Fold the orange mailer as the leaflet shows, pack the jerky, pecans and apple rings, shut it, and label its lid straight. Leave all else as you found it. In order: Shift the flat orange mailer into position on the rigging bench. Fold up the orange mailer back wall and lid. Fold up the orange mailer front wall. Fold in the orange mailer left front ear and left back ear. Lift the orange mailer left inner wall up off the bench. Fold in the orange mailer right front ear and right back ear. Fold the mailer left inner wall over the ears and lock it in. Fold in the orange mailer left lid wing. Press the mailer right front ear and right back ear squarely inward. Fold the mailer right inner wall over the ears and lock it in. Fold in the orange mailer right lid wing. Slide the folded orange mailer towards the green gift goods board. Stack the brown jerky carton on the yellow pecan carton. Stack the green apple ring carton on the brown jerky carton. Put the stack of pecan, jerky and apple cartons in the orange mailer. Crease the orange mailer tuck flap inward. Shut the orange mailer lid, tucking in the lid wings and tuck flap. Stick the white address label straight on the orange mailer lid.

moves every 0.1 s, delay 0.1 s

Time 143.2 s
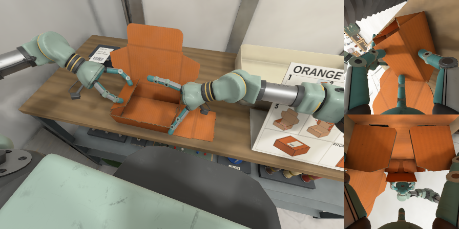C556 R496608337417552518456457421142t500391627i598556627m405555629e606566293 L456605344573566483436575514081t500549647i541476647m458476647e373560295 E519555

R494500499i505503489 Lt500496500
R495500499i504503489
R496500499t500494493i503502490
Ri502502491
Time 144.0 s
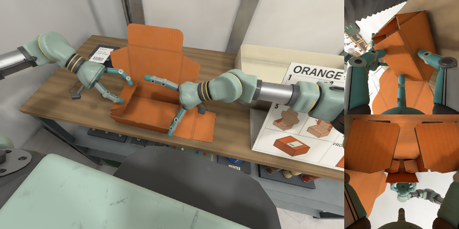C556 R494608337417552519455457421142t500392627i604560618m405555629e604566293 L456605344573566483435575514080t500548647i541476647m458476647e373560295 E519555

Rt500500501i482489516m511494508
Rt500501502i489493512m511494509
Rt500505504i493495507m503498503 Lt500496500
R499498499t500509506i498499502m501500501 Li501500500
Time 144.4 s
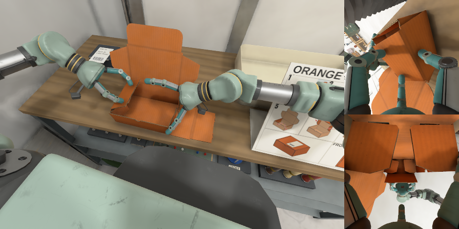C556 R494608337417552518456457421142t500392628i596555628m414550636e604566293 L456605344573566483435575514080t500549647i541476647m458476647e373560295 E519555

Ri499499501 L502498498500500499500
Lt500495499
R499499498501501501500i498499502
R500500497e500500500 Lt500494499
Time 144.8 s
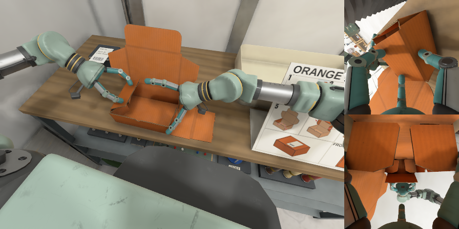C556 R494608337417552518456457421142t500396631i596555628m414550636e605566293 L456605344573566483435575514081t500549647i542476647m458476647e373560295 E519555

R501501496501502501500e502499499
R501501495500502502500t499504503i497498503m501499501e501501499
R502502495e502504498
R502502495500502502500t499504503e501506498 Lt500495500
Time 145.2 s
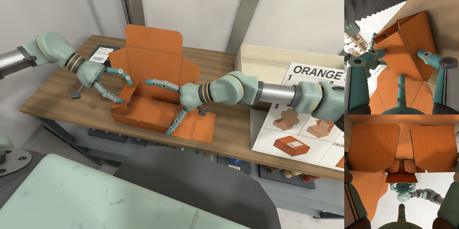C556 R495609336417551520455457422142t500398632i596555628m414550636e605565293 L456605344573566483436575514080t500548646i542476647m458476647e373560295 E519555

R502503495t499506505i494496505m504498502
R502502495i493496505m504497502 Li499501500
Rt500505504i493496505m504497502 L502499498
Rt499507504i494496505m504497502
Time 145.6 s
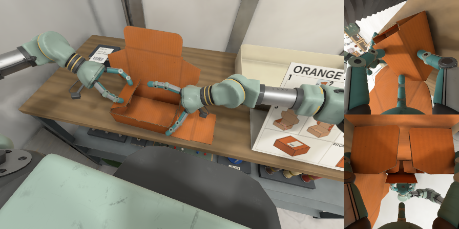C556 R496609335416551521454457422142t500401635i592553631m418547638e607565292 L456605344573566483436575514080t500547646i542476647m458476647e373560295 E519555

R499500498500501501500t499508505i494495504m505497502 Lt500497500
Rt499509505m506497503
R499500498t499509505i494495505m505497503
Rt499509505i494495505m506497503
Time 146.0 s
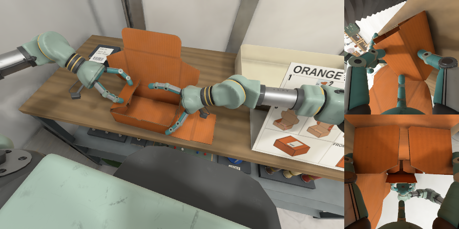C556 R496609335417551522454457422142t500405637i588551633m423544641e607565292 L456605344573566483435575514080t500548646i542476646m458476647e373560295 E519555

Rt499510505i493494505m506497503 Lt500496500i499500500
Rt499514507i487491509m511494505
Rt499515507i486490509m511494505
Rt499515508i485490510m511494505
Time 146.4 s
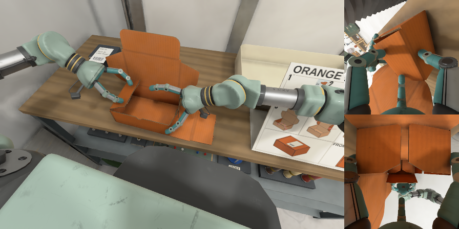C556 R496610335417551522453457423142t500411641i585550635m434538646e607565292 L456605344573566483435575514081t500549647i541476646m458476647e373560295 E519555

Rt499516507i484489510m510494503
Rt499513506i487489509m504497502
Rt499511505i489490508m498501500 Lt500494500
Rt499507503i491491507m492505498
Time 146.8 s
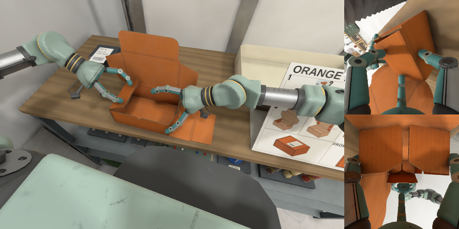C556 R496610336417551522453457423142t500412643i585551636m442534649e607565292 L455605344573566483435575514081t500550647i541476646m458476647e373560295 E519555

Rt499504502i493493506m489507496 L504499498500500500500t500493500
Rt500502501m489506496 L505499497502502506500
Rt500502501i494494505m491505496 L506499496503504512500t500493500
Rt500502501m494503497 L507500496505505517500
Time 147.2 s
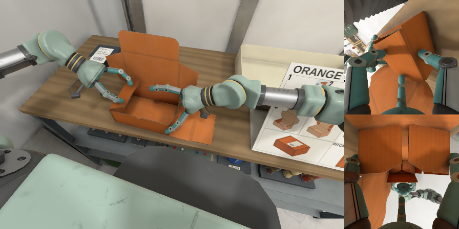C556 R496610335417551522453457423142t500410642i585550636m430541646e607565292 L456606344569570483432571516080t500549647i541476646m458476647e374560296 E519555

Ri494495505m496503498 L508501496505504520500
Rt500502501m497502498 L508503496506503521500t500494499i501500500
L508504496506501521500
Rm498501499 L508506496506501521500m501500499
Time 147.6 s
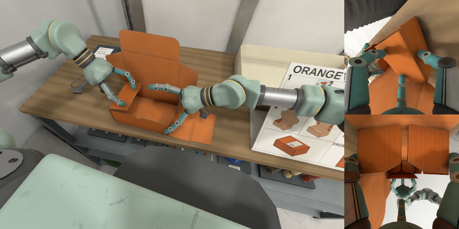C556 R496610335417551522454457423142t500408641i585550636m425544643e607565292 L457607343549586486417551524079t500547647i541476646m458476647e377561302 E519555

L507507497506500520500
Ri495496504 L506505497504500514500
L504502498502500507500m500499500
Rt500502501
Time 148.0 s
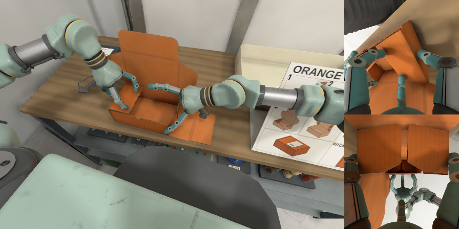C556 R496610335417551522454457423142t500408641i585550637m423545642e607566292 L458610343529595492408530526079t500547647i541476646m459476646e383563309 E519555

Lt500496500
hold
Lt500497500i497502501m503502501
L502500500500500501500t500488498i487508498m513508498
L503501503501501502500t500476494i472516492m528517492
